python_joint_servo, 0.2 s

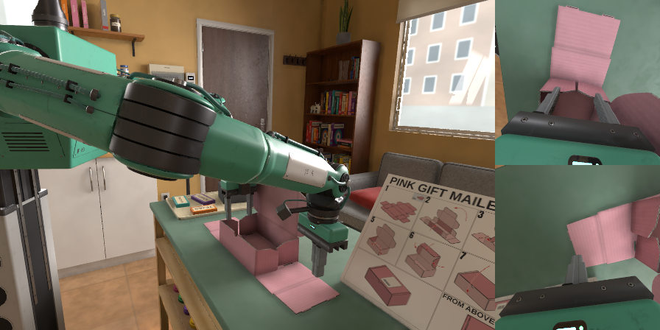R joints 78 34 -99 74 85 -72 22, 681 -238 81, -1 0 -100, -34 94 1, 0. L joints 82 30 -109 103 76 -69 13, 524 100 83, 1 -1 -100, 90 44 1, 68. Torso joints 725. Base. Camera 476 -792 436, 8 98 -21, 100 -8 1
right.servo_j([1.353, 0.590, -1.727, 1.285, 1.479, -1.263, 0.379])
right.gripper.move(0.000)
left.servo_j([1.426, 0.522, -1.903, 1.801, 1.331, -1.201, 0.225])
left.gripper.move(0.068)
torso.move(0.725)
base.move(0.000, 0.000, 0.000)

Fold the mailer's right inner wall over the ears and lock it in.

right.servo_j([1.304, 0.555, -1.746, 1.150, 1.486, -1.211, 0.287])
left.servo_j([1.412, 0.517, -1.911, 1.791, 1.326, -1.193, 0.225])
left.gripper.move(0.066)
